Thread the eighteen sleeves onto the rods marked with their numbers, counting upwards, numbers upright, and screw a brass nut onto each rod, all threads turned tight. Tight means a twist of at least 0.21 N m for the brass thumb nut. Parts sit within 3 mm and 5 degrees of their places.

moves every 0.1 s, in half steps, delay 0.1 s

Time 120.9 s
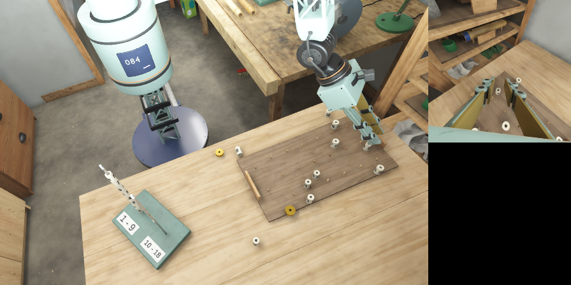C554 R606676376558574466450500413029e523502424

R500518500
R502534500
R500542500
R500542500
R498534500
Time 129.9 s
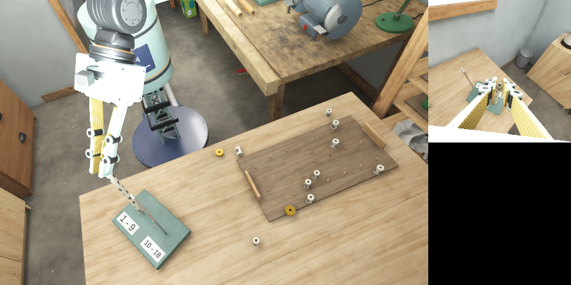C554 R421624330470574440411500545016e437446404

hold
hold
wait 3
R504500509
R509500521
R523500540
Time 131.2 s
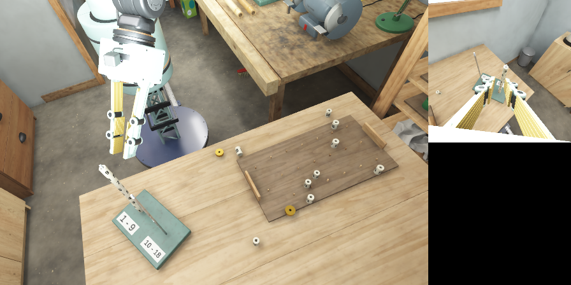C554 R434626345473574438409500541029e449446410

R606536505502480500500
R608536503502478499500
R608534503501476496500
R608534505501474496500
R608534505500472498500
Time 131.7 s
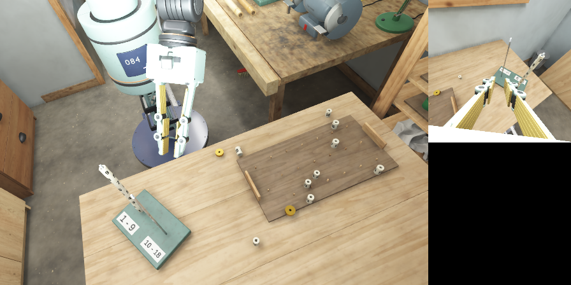C554 R464636348484574434403499523029e472457412

R606534503500472498500
R608536503501472496500
R608536503503470497500
R608534503503470497500
R606534503501470496500
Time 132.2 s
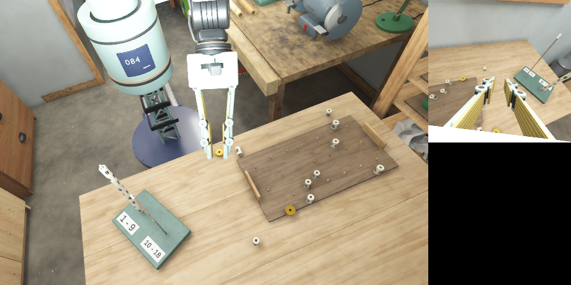C554 R493646349499574433400498499029e487466414

R608534503501470496500
R608534505501470496500
R608534503501472496500
R608534503501474496500
R608534503501474496500
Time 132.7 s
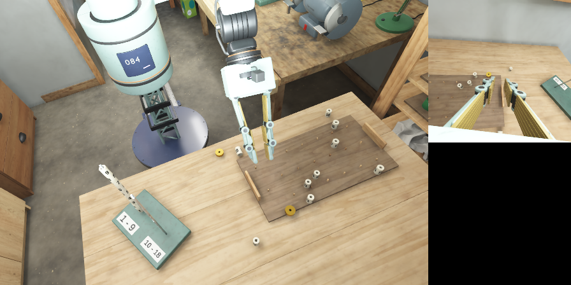C554 R522655351515574435403498475029e498476416

R606534505501474496500
R604538502501476496500
R602542504501478496500
R596548504501482496500
R582552503501486496500
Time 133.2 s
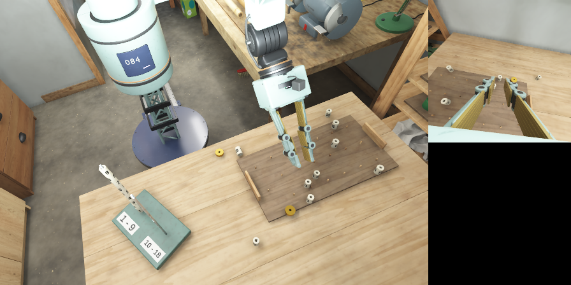C554 R550666352527575439410498457029e510489417

R555550501501490496500
R529540499
R511524498
R503510497
hold
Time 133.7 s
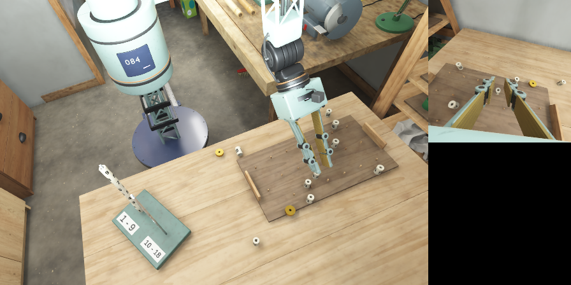C554 R560676353531574441412499453029e515497416

hold
R500502500
hold
hold
hold
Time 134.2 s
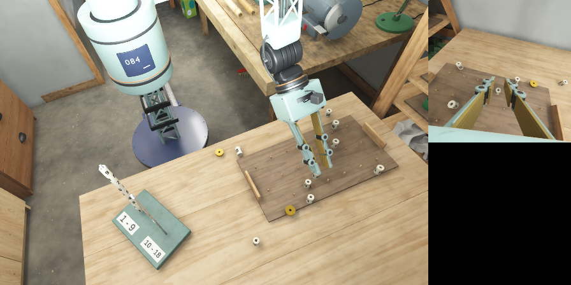C554 R560677353532574441412500452029e515498415

R500506500
R500516502
R500532502
R500542502
R500542500
R500534500
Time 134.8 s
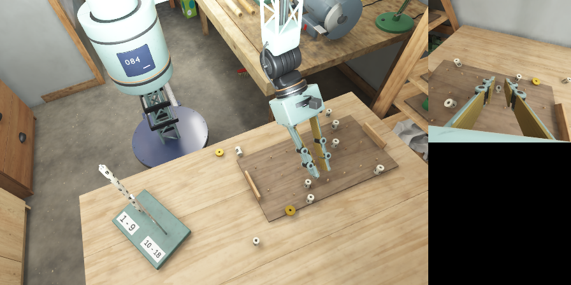C554 R560683353532574441412500453029e517503414

R500518500
R500508500
R500502500
hold
hold
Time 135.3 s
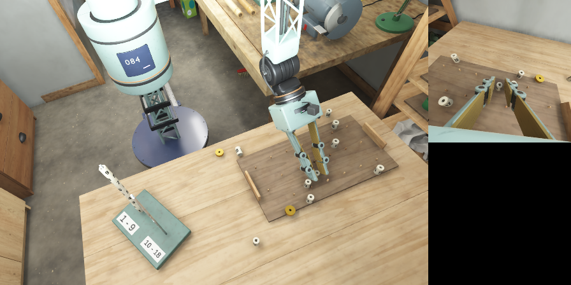C554 R560688353532574441412500452029e519508413

hold
R500500500500500500471
hold
hold
hold
hold
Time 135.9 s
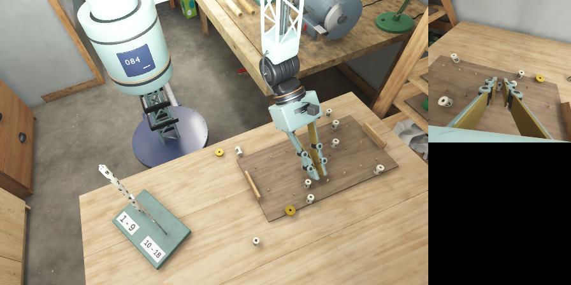C554 R560688353532574441412500452016e519508413

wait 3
R500490500
R500476500
R498452500
R492432498
R473416492502504500500
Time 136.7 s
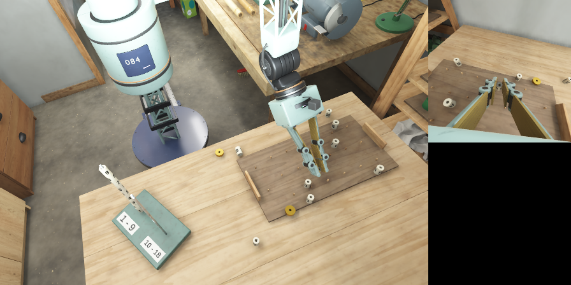C554 R560680353532574441412500452016e517503414

R453414483502506500500
R432426474500508500500
R417438468500510502500
R409446466500512502500
R405448465500514502500
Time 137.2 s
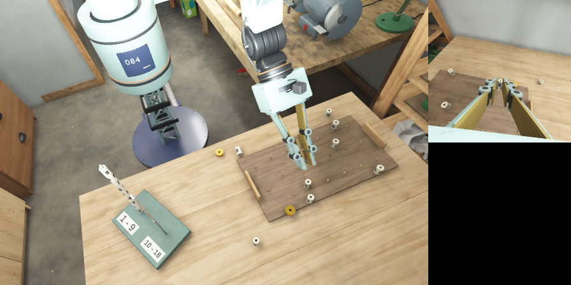C554 R541659346528574439409501459016e499480412

R407446466500516502500
R407446466500516502500
R405448467499516504500
R405448465499516504500
R409446466500516502500
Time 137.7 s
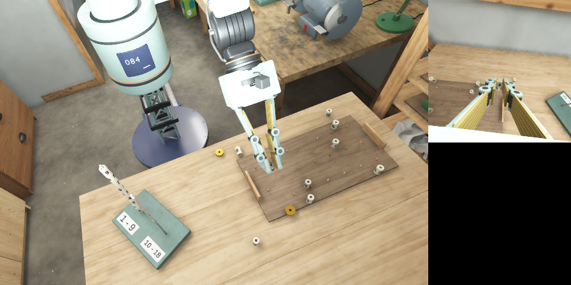C554 R516644337521574436405501470016e481466409

R407446468500518502500
R405448465500518502500
R407448466499518504500
R407448466500516502500
R407446466500516502500
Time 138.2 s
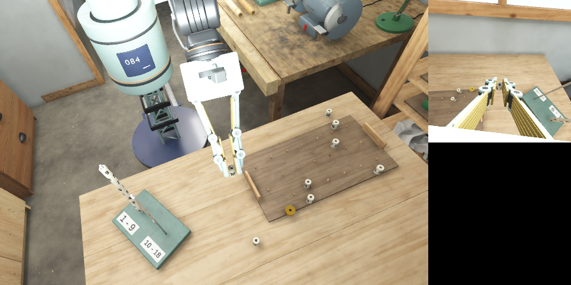C554 R491629328512575434401501484016e462453410

R405448465500516502500
R407448468499516504500
R405450467499514504500
R404452465500514502500
R404454465500512502500
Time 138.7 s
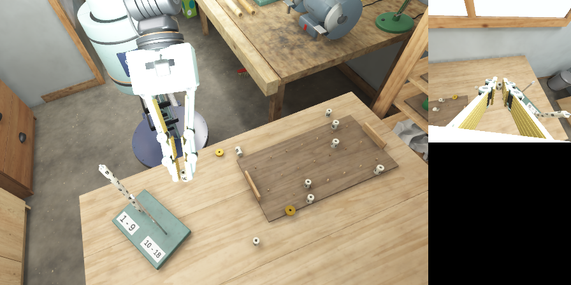C554 R468617320504575434400501494016e446444412

R405458465498510501500
R413470469498508501500
R424482472500506502500
R447502481
R469514491
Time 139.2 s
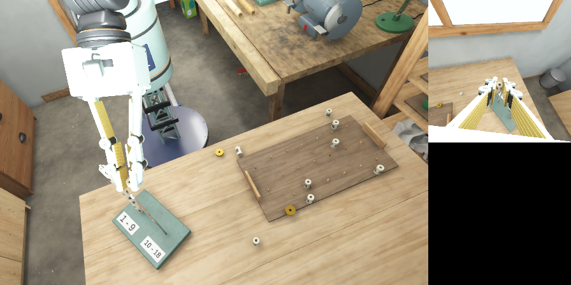C554 R445609312500575434400501501016e428437413

R489516495498502501500
R496510499
hold
hold
hold
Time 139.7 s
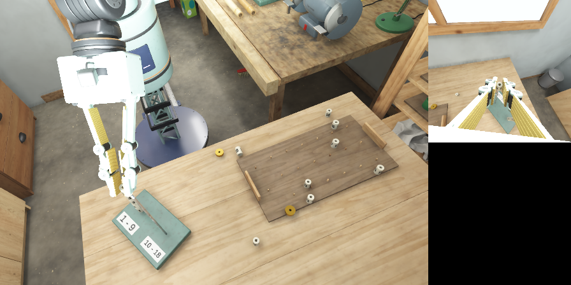C554 R443611311499575433400500502016e428439410

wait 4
R500502500
R502506500
R502510500
R500512500
R500512500
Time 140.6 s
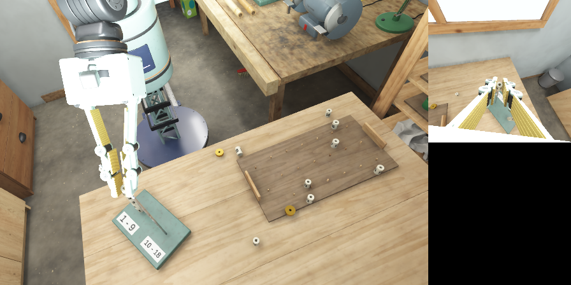C554 R443613311499574433400500502016e429440409

R500512500
R500510500
R500510500
R500508500
R500504500
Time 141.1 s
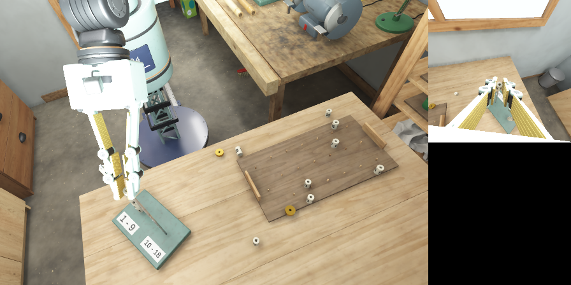C554 R443616311499575433400500501016e429442406

hold
hold
R500506500
R500514500
R500530500
R500546500
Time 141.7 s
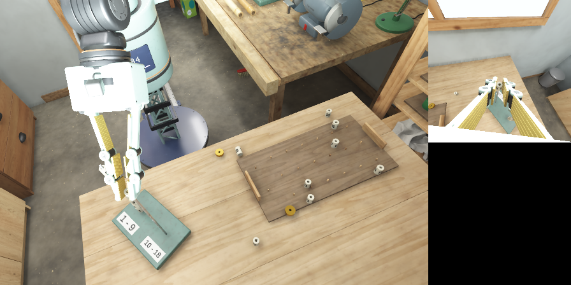C554 R443617311499575433400500502016e430443405

R500562500
R500566500
R500568500
R500570500
R500572500
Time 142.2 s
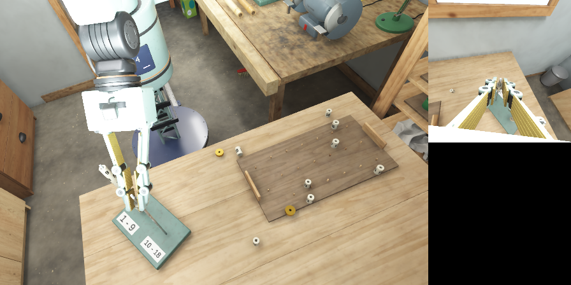C554 R443635311499575434400500502016e436458389

R500572500
R500572500
R502570500
R500572500
R500574500
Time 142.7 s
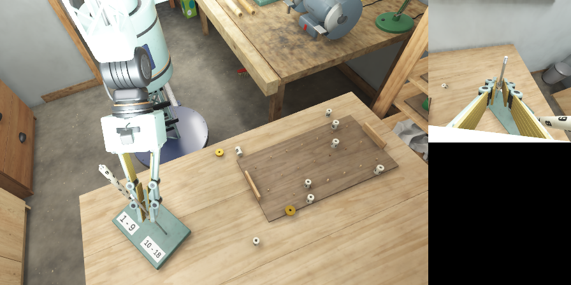C554 R443654311498575434400500502016e441475375

R498572500
R500574498
R500570500
R500568500
R500560500
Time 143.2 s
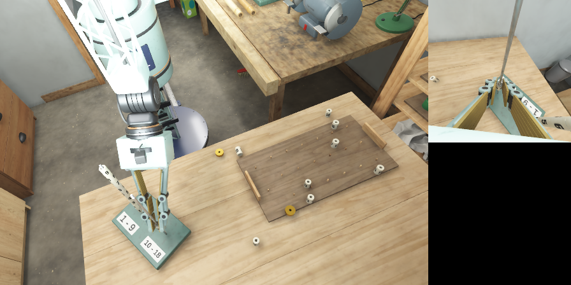C554 R443673311498575433400499502016e446494364

R500556500
R500538500
R500522500
R500512500
R500506500
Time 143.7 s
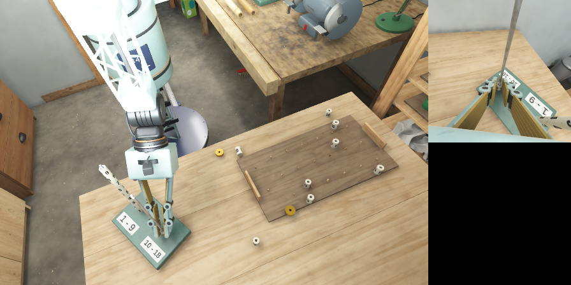C554 R443684311499574433400500501016e447503359

hold
R500500500
hold
hold
R500500500500500500514
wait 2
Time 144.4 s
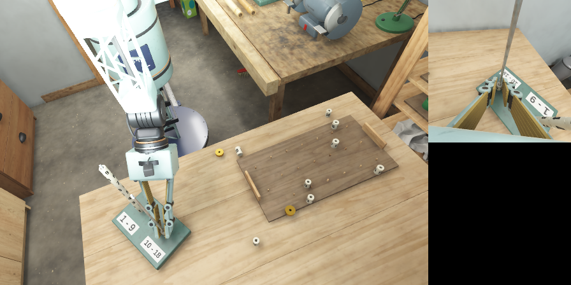C554 R443685311499575433400500502016e447504359

hold
hold
hold
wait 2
R500496508
R500490518
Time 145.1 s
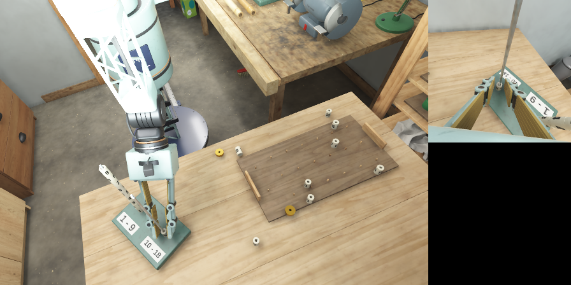C554 R443684311499575433400500502030e447504359

R500480541
R504472561
R519466568500496500500
R536468564500492502500
R564476550500490502500
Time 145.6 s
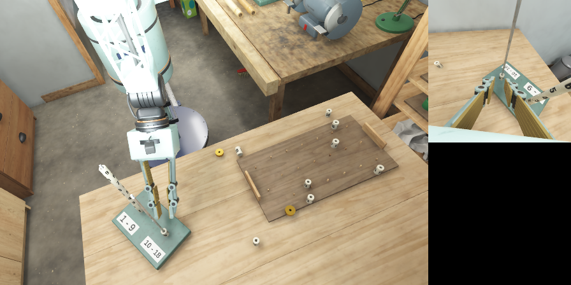C554 R447677326501574433400500498030e454497365

R589486533500488500500
R602492522500484500500
R607492517500482500500
R609490516500480500500
R609490516502478500500
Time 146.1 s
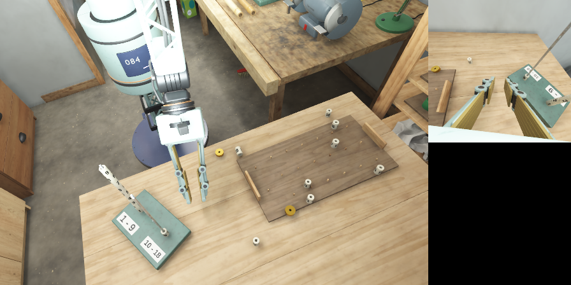C554 R471674333509574433401500486030e469495375

R607492515502476499500
R609492516500476498500
R609492516500476498500
R609492518501476496500
R607490517501476496500
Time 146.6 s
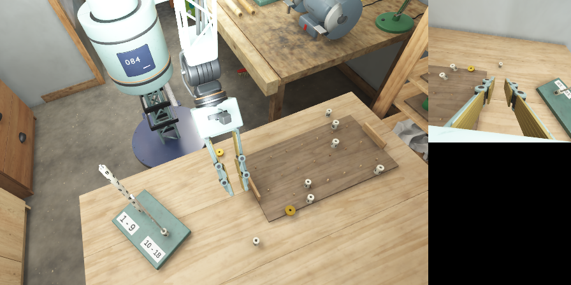C554 R500672337521574436406499467030e483491387

R607490515500478498500
R609492516502478499500
R607492515503478497500
R607494517501480496500
R607500517500482498500
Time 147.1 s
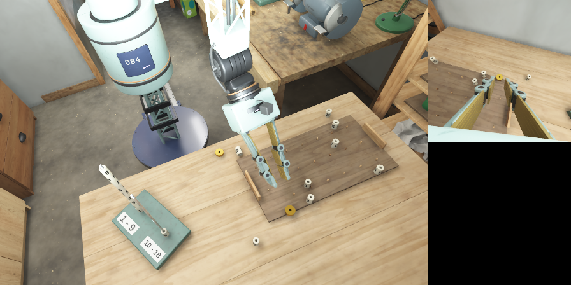C554 R533669342534574442414499448030e495489399

R597512515500486498500
R584522512500490498500
R558528508501492496500
R530530503
R508522502
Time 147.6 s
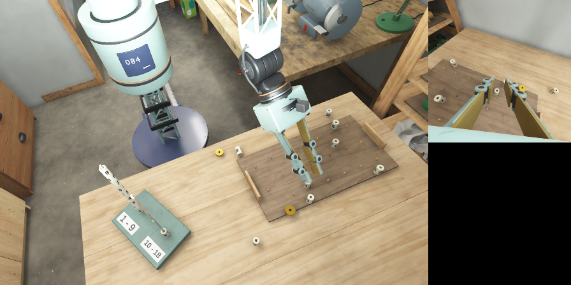C554 R552675345538575445418499442030e505496404

R502510500
hold
R498502500500500500500
R500502500
hold
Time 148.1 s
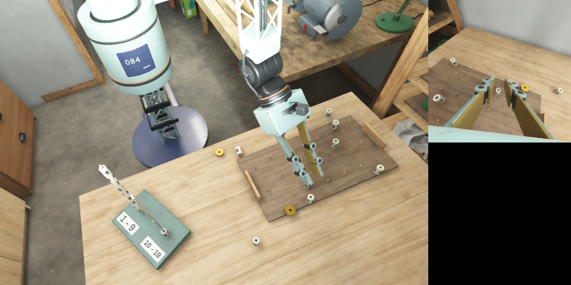C554 R552677345539574446419500442030e505497403

hold
R500506500
R500516502
R500532502
R500544502
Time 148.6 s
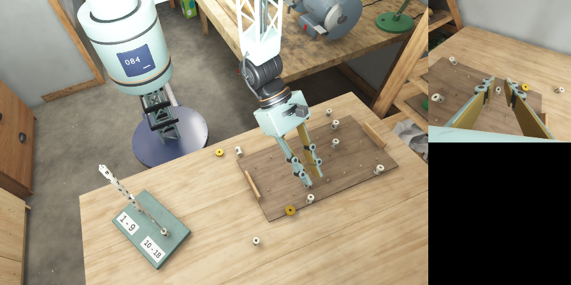C554 R552679345539574446419500442030e506498403

R498542500
R498534501
R500518500
R500510500
hold
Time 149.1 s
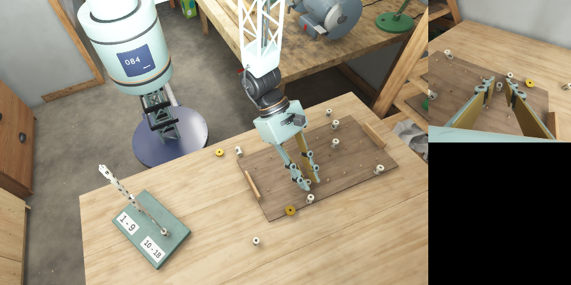C554 R552688345539574445419500442030e509507400

hold
hold
R500500500500500500470
hold
hold
hold
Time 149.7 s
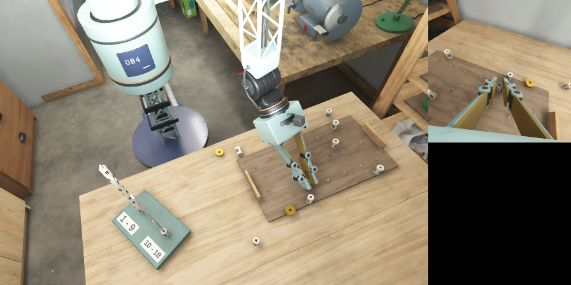C554 R552688345539574445419500442017e509508400

hold
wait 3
R500490500
R500478500
R498456501
R494436499
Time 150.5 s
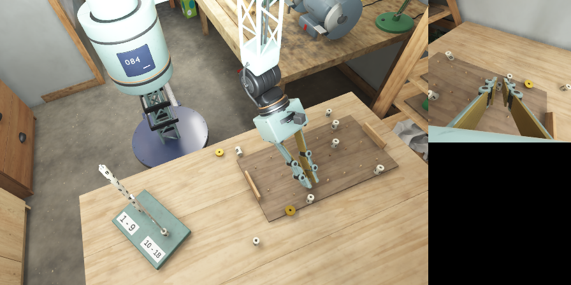C554 R552683345539574445419500442016e507503401

R479418493502504500500
R462414487502508500500
R441424480502510500500
R424434474500512502500
R416444472500514502500
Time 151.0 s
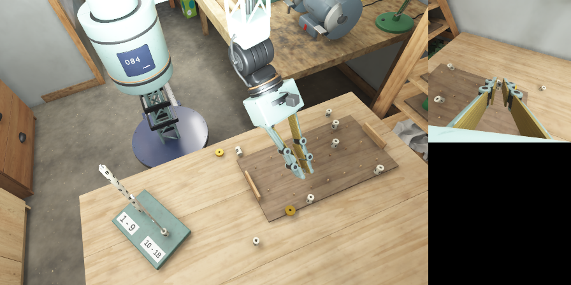C554 R542664342536574444416501446016e497486404

R412446471500516502500
R412446471500518502500
R412446471500520502500
R412446471500520502500
R412446471500520502500
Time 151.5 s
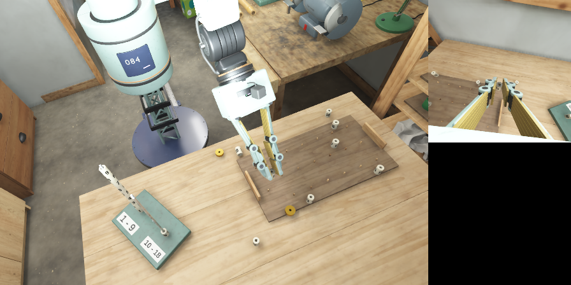C554 R518649335528574440409501459016e481471403

R412446471499520504500
R414444471497522503500
R412446471500522502500
R412446473500522502500
R412446471500520502500
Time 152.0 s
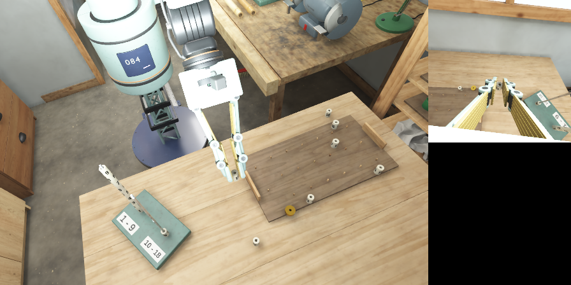C554 R495634328518574436403501475016e465458405

R412446471499520504500
R412446471499520504500
R412446471500518502500
R410450470500518502500
R408452470500516502500
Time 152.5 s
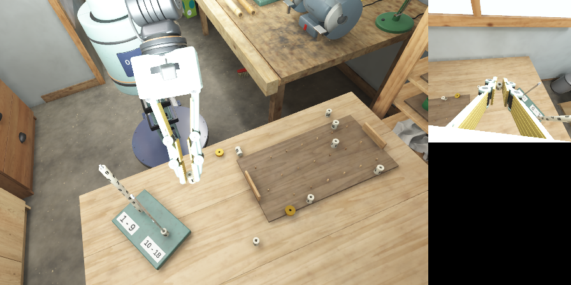C554 R472619320507575434400501491016e447446410

R410454472499514504500
R410460472497512503500
R418472474498510501500
R429486477500508502500
R450502484
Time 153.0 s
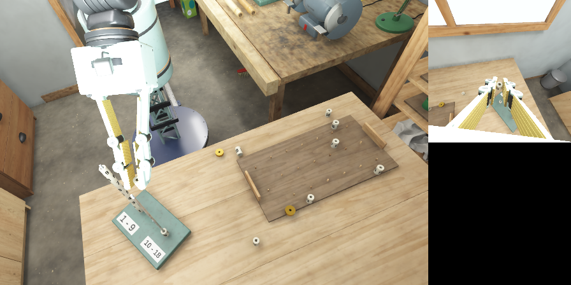C554 R447608312500575433400501501016e429437413

R474516490
R489516495
R498508500
R500502502
hold
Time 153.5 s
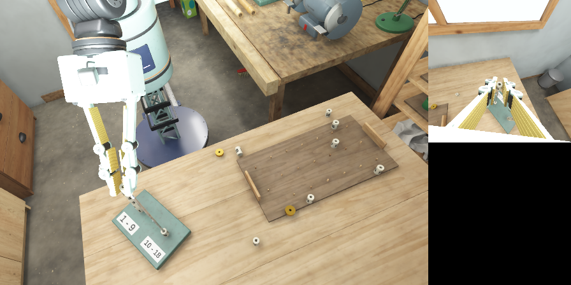C554 R443611311499574433400500502016e428439410

hold
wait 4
R500502500
R500506500
R500510500
R500512500
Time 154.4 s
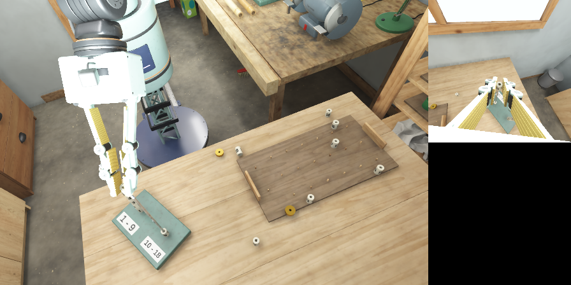C554 R443612311499574433400500502016e428439410

R500512500
R500512500
R500512500
R500510500
R500506500
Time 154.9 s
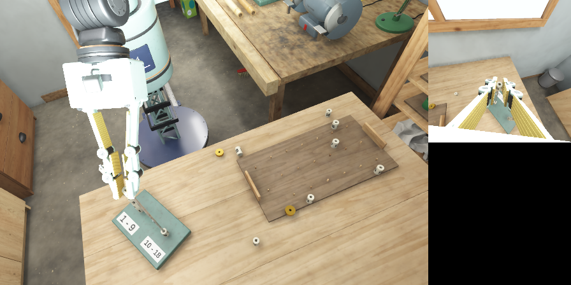C554 R443615311499574433400500502016e430442407

hold
hold
R500506500
R500516498
R500532500
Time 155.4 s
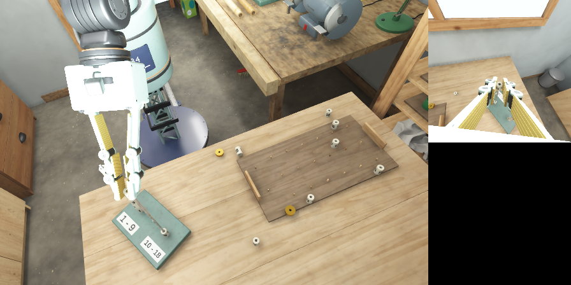C554 R443616311499574433400500502016e430442406

R500546500
R500558500
R500566500
R500570500
R500572500
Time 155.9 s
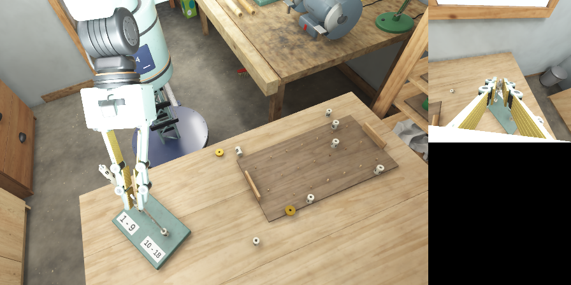C554 R443633311499574433400500502016e435455392

R500572500
R500572500
R500570500
R502572500
R500574500
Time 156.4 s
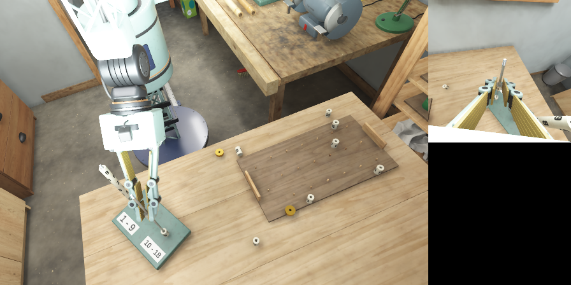C554 R443652311499575433400500502016e440472378

R500570500
R500570500
R500574500
R500562500
R500550500
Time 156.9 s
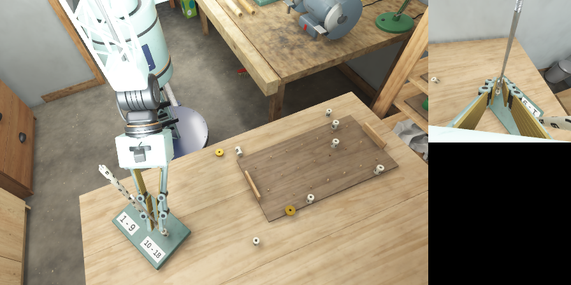C554 R443669311499574433400500502016e444487368

R500536500
R500526500
R500516500
hold
hold
